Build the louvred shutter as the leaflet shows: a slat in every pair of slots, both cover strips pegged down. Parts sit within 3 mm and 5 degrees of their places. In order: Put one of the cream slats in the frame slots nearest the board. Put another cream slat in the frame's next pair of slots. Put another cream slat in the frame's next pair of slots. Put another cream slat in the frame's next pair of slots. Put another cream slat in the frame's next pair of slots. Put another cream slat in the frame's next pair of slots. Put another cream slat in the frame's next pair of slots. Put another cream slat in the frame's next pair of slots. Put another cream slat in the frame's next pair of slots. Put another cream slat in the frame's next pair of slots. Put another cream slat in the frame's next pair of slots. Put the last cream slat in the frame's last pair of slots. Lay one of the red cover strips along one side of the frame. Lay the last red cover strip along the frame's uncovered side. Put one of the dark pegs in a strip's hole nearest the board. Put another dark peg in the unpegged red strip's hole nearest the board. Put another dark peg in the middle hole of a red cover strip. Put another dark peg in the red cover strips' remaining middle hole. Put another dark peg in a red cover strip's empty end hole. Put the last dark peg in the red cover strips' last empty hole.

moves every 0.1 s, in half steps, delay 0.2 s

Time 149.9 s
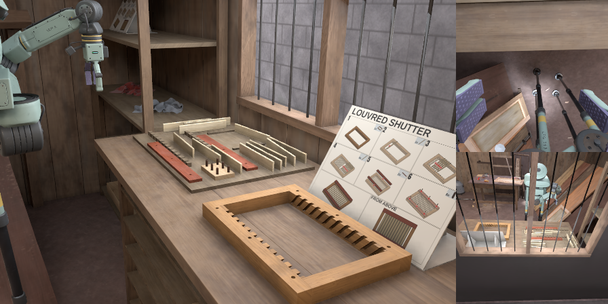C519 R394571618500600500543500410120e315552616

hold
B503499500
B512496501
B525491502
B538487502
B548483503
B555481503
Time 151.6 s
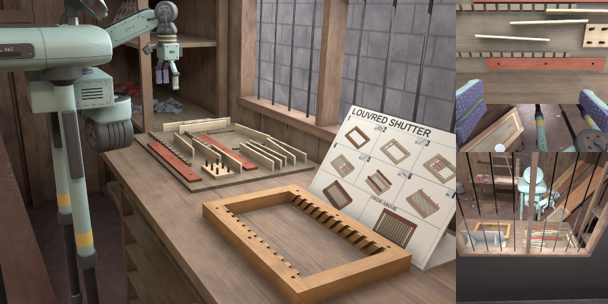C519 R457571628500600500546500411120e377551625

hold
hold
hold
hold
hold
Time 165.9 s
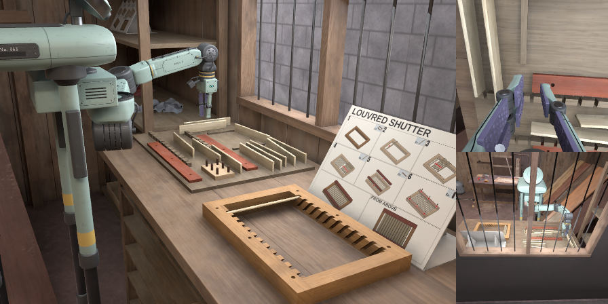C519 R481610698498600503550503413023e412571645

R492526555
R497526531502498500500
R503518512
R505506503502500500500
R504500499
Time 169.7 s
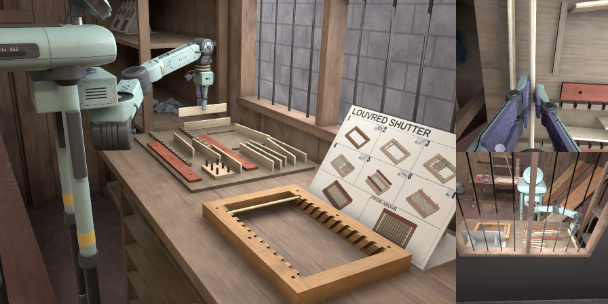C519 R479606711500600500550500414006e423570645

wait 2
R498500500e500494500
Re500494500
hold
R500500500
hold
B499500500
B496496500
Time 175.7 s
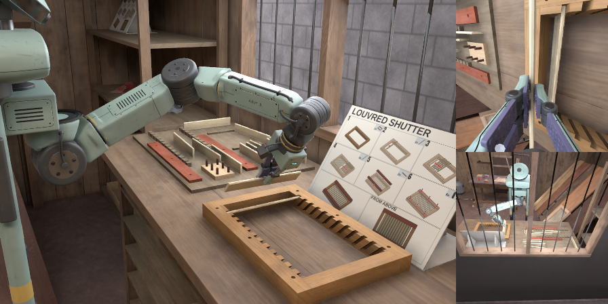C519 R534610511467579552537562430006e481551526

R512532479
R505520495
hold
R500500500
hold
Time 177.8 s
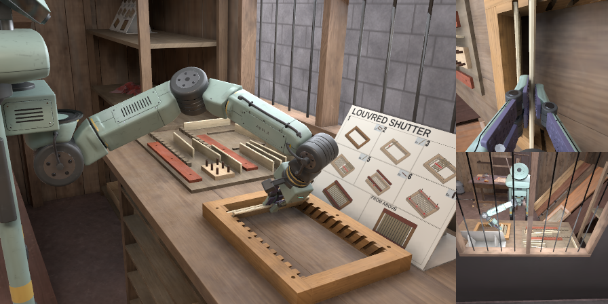C519 R535627509472577557535564432006e482555525

hold
hold
R500502500500500500510
R500502500500500500508
hold
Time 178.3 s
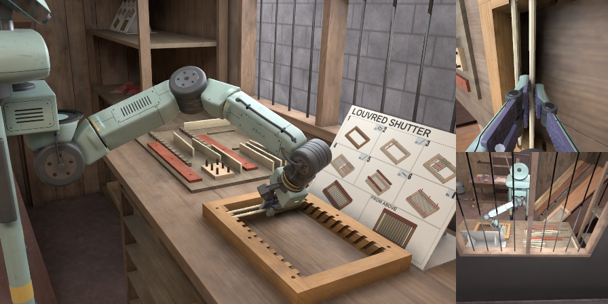C519 R534629511472577557535564432006e482555527

hold
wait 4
R502498500
hold
hold
hold
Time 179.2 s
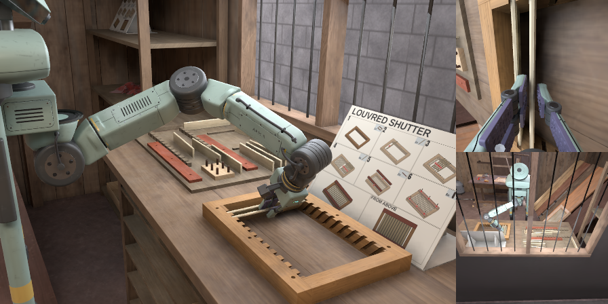C519 R534629511472577557535564432014e482555527

R504488491
R510474481
R517452465
R516436463500496498500e502482465
R497432503495484495500e482466504
R468442559490472494509e458456557
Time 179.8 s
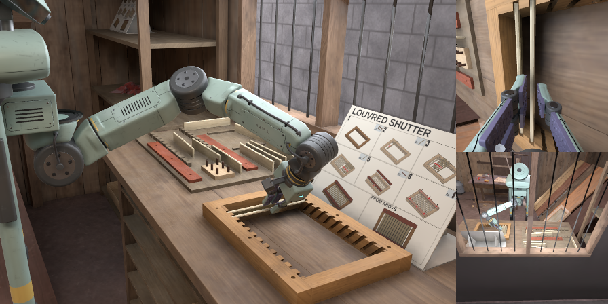C519 R537621505472577557536564432014e483554522

R447466602486466493500e439464600
R440486616486464491500e429482619
R437496621488462491500e422502626
R436498623488462491500e416506618
R436498623490464490500e410514609
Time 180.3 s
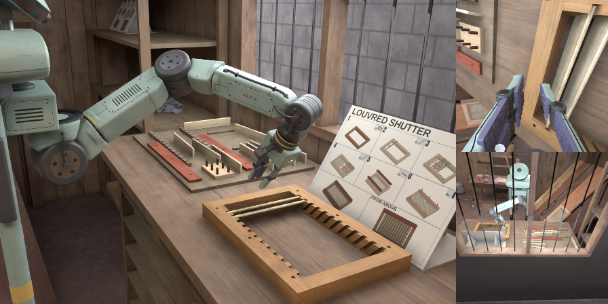C519 R525612528464585539559553439023e467547546

R438498623491464488500e405514597
R437498621491464488500e401508580
R437498621491464488500e400500564
R437496621493464487500e401518561
R439496620495464485500e402528557
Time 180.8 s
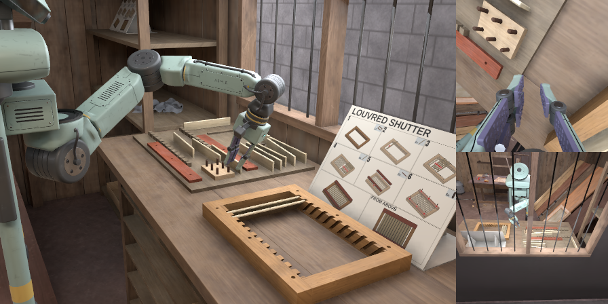C519 R508612560465592519582540458023e442549569

R438498623495466485500e405520544
R439498620495466487500e413510530
R439496620497464486500e419510523
R439498620498464484500e424510517
R438498623500466484500e431512514
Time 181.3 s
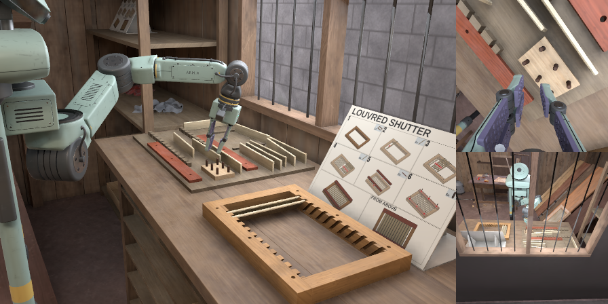C519 R492611591474597504595526485023e418553580

R436496625500464484500e441514511
R438496623501464485500e451516509
R440496622503466485500e461518509
R440500624505466485500e469520507
R443502618505466485500e481520506
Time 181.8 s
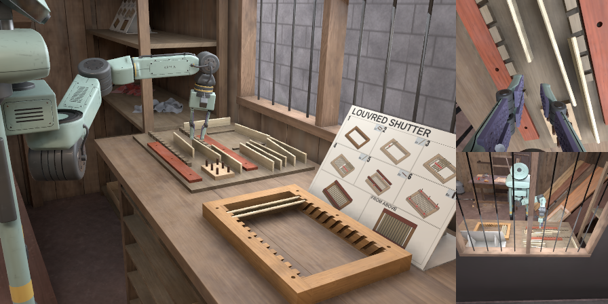C519 R476610623488599498598512517023e404557583

R446510607505468487500e487522507
R456518586506474490500e492522508
R472526558505484495500e495522507
R487528532503492497500e495516503
R498518511
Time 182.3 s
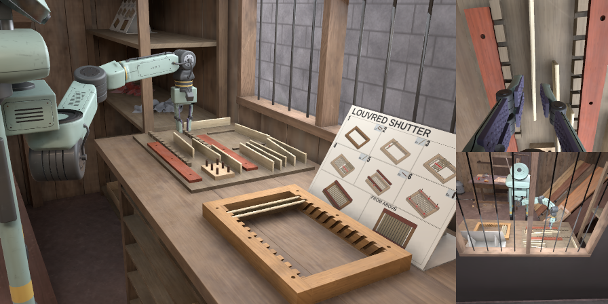C519 R463613648499600499591501541023e401563585

hold
R502500500502500500500
hold
hold
R502510500
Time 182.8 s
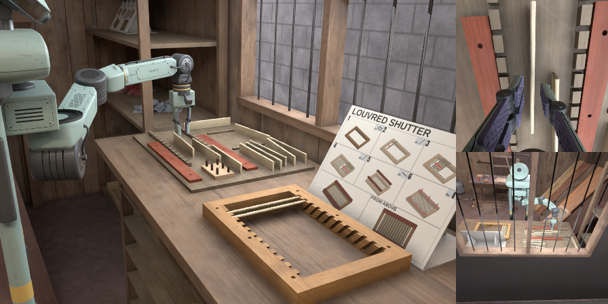C519 R463615649500600500591500542023e400564585

R502520500
R500536500
R500542502
R502538500
R502528500
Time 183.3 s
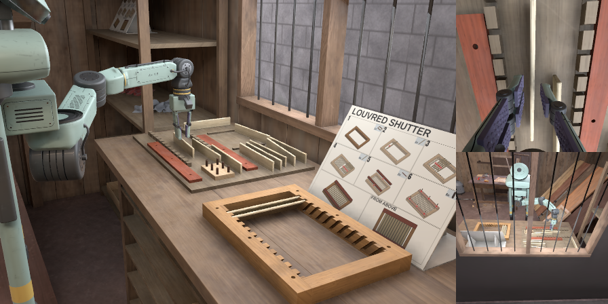C519 R463622649500600500591500542023e399567586

R500514500
hold
hold
R500500500500500500477
hold
hold
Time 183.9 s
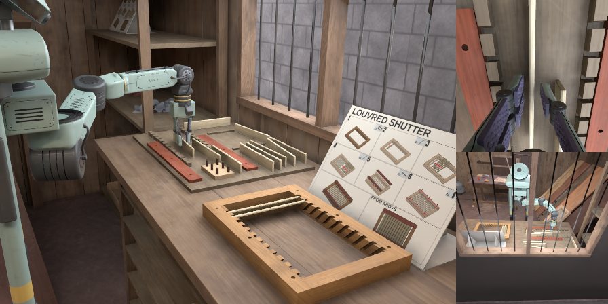C519 R463625649500600500591500542023e399569587

hold
hold
hold
hold
hold
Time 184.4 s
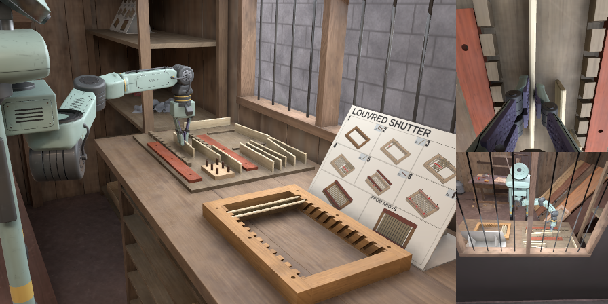C519 R463625649500600500591500542006e399569587

R500486500
R500468500
R500440498e511470493
R504424491500502500500e514460491
R521426458497512505500e513458487
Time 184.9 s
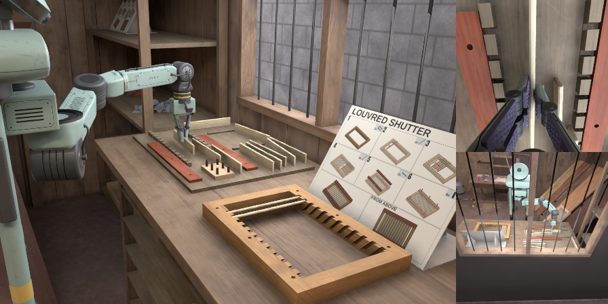C519 R463619649500600500591500542006e399566586

R540444421496522509500e513458487
R554470393495530513500
R559490382493532516500
R559502382493532516500e527484494
R561504380495534515500e535482492
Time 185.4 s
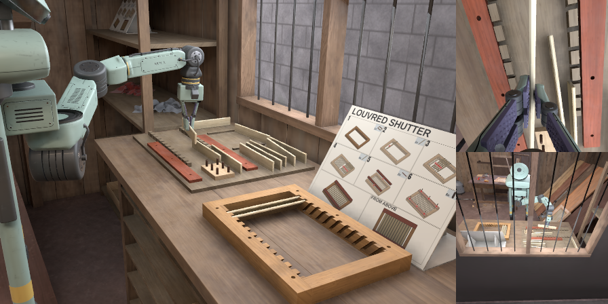C519 R473607629491600499597509523006e403557583

R558504378495534515500e541484491
R559504380497532515500e552488492
R561504380498532517500e561488488
R559504382500532516500e569490486
R559504380500534516500e576494483
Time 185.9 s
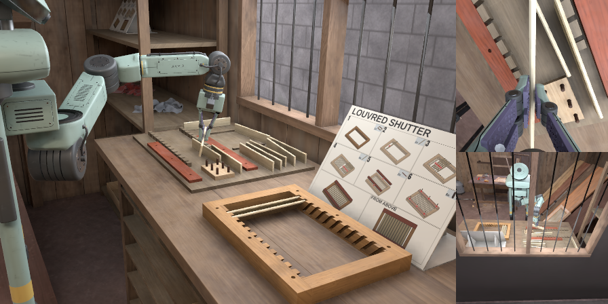C519 R489608598477597501597523494006e414553580

R561502381501534514500e581492477
R560502384501532514500e586494470
R561502381503532514500e592498465
R560502384503532514500e595502458
R559502382505532513500e599502449
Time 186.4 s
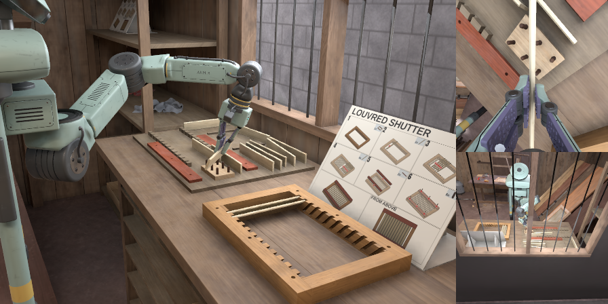C519 R504608567466593512587536467006e436551574

R558504384507532513500e599502439
R560504384507534513500e599508430
R561502381507534513500e600508418
R560502384509532512500e590496401
R560502384510532510500e583486385
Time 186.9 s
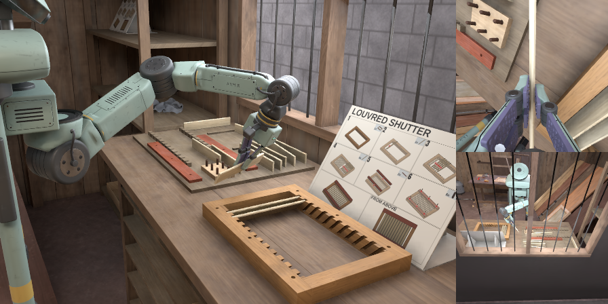C519 R520609537460587528568549445006e462553556

R559502382510534510500e574484373
R560504384510534508500e564490366
R561508388510534508500e556498360
R552518402510530506500e545510375
R541526421509524504500e533520400
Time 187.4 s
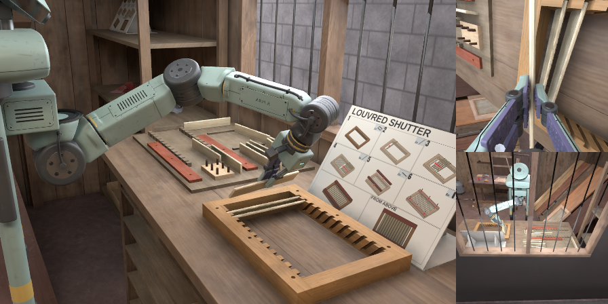C519 R536610507462580547545560434006e481551523

R525532455504514501500e522522444
R514532478502508500500
R505520495
R502508498500500500500
hold
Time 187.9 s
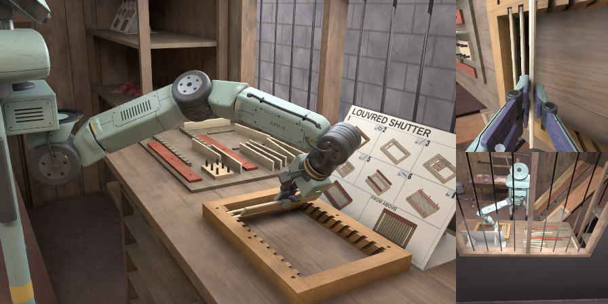C519 R542617495467576555535564432006e487556509

hold
R497506507498498500500
R494512512
R495516513498498502500
R496514511
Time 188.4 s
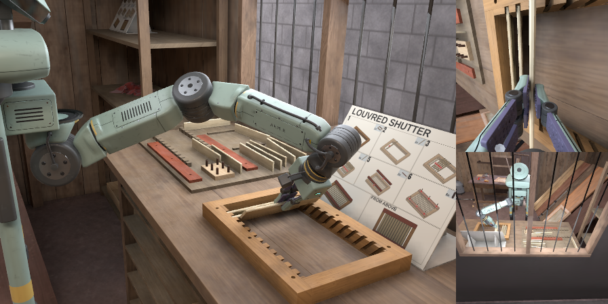C519 R541618496466577554536564432006e487556510

R498512511
R500510510
R498510509502504498500
R492514510503506495500
R488524517503506493500
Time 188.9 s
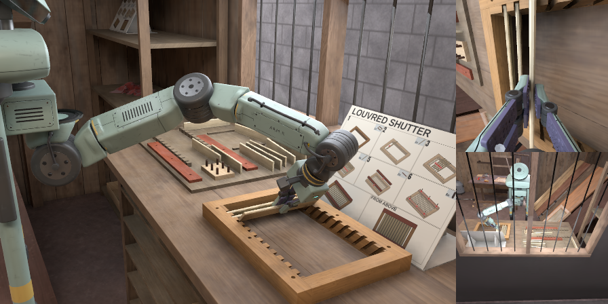C519 R541621499466577555535564432006e487557513

R485534524501504496500
R487534523e492494520
R488528519e495496513
R494514510e498500509
hold
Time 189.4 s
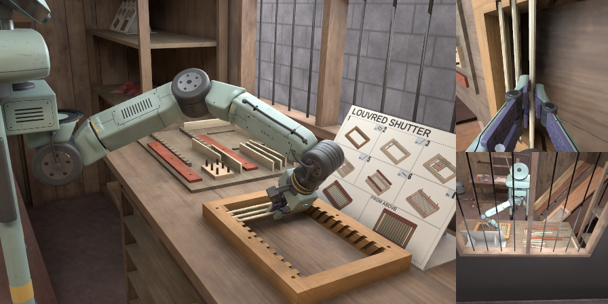C519 R537629504470577557535564432006e485555518

hold
R500502500500500500510
R500502500500500500508
hold
hold
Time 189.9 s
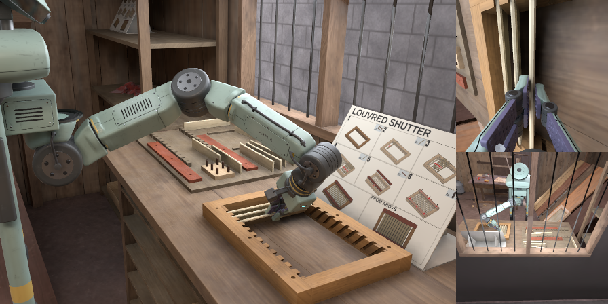C519 R537629504471577557535564432011e485555519

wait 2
R503490493
R507478486
R514462472
R519452465
R521446458
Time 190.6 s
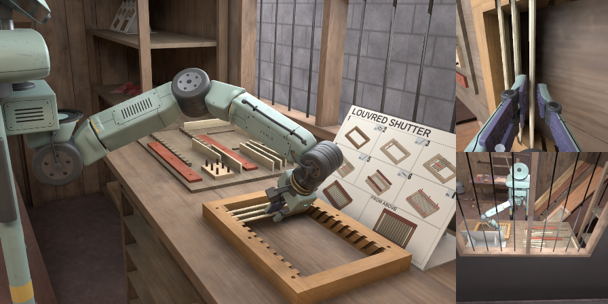C519 R538626502471577557535564432014e485555516

R520448461
R516458470
R510472479e500496473
R506486488e498494482
R502496498
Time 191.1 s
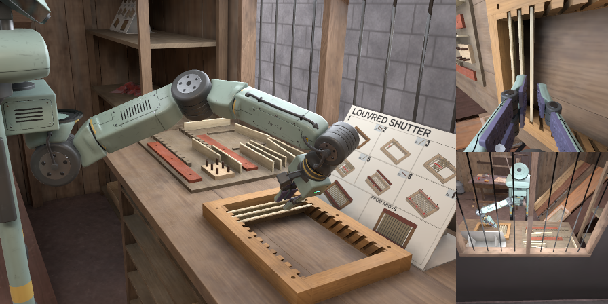C519 R543614493471577557535564432014e486555507

hold
hold
hold
hold
B501503500
B503507500
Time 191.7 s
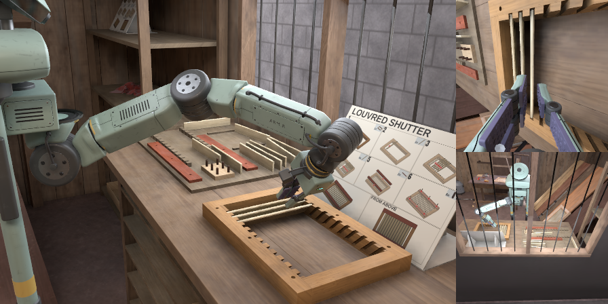C519 R543613492471577557535564432014e486554506

B506512500
B508517500
B510522500
B511527499
B513531499
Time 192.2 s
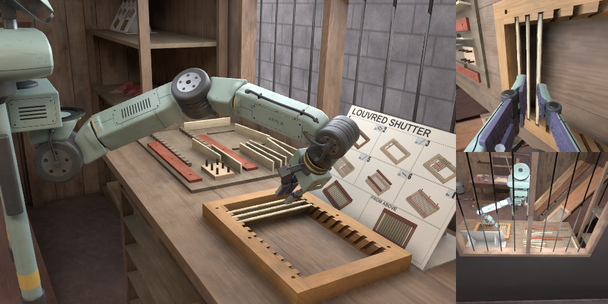C519 R543613500471577557535564432014e486554514

B514534500
B516537500
B517540500
B519543499
B519543499
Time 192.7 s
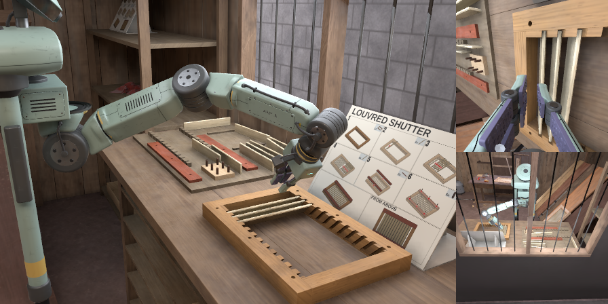C519 R541613519471577557535564432014e484554533

B519544499
B519545500
B519545500
B519544500
B519542499
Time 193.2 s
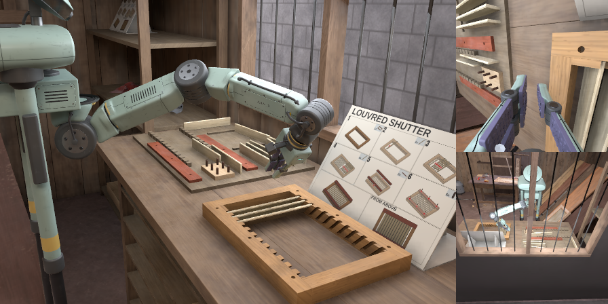C519 R539613544471577557535564432014e482554558

B518540499
B516537499
B515535500
B513531500
B512527500
